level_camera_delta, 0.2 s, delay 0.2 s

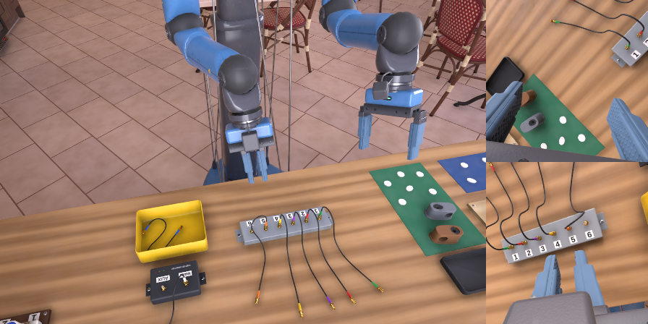R 28 521 473, 18 92 -35, -98 16 -9, 19. L 301 454 488, 5 91 -42, -65 35 67, 94. Camera 688, -1 71 70, 100 1 0

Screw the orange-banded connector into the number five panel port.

R489481524479500489500 L500500500
